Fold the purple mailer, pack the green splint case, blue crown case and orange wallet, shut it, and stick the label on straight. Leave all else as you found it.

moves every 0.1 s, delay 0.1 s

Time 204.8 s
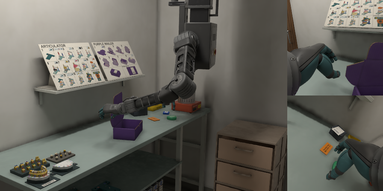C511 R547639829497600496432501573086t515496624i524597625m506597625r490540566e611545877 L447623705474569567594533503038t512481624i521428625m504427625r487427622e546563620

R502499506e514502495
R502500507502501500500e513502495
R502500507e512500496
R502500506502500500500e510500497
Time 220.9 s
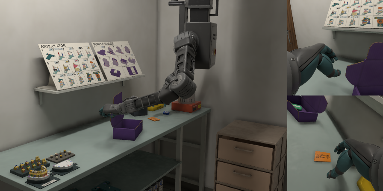C511 R531641855500600500401500490078t515500625i524593626m506593626r490540566e615529880 L448623705474569567595532503035t515478625i523428625m506428625r490460567e546563620

R523513545500515500500
R521518542500514500500
R520521539500513500500
R518521535500512500500
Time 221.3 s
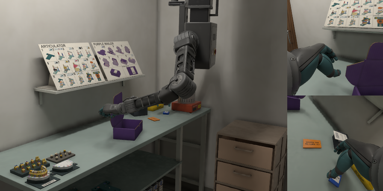C511 R541646873500600500401500510078t515500625i524593626m506593626r490540566e617524881 L447623705474569567595533503035t515478625i523428625m506428625r490460567e546563620

R512514523500508500500
hold
hold
hold
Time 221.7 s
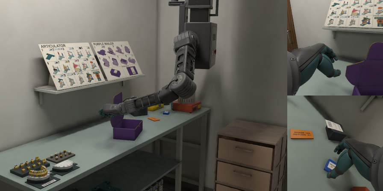C511 R546652883500600500402500522078t515500625i524593626m506593626r490540566e618527880 L448623705474569567595533503035t515478625i523428625m506428625r490460567e546563620

R500500500
R500501501
R502506508
R504510514e499508499
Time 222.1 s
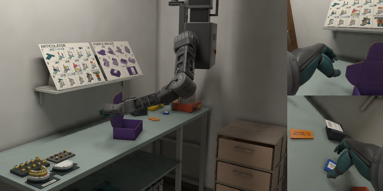C511 R546652883500600500402500522078t515500625i524593626m506593626r490540566e618528880 L447623705474569567594533503035t515478625i523428625m506428625r490460567e546563620

R505509512
hold
R501501501
hold
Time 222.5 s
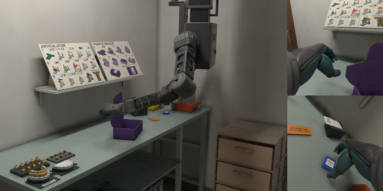C511 R547655887500600500402500522078t515500625i524593626m506593626r490540566e618530880 L447623705474569567594533503035t515478625i523428625m506428625r490460567e546563620

hold
R501509499t500503500i500496500m500496500
R501519499
R501522498m500496500
R500518499t500503500i500496500m500495500
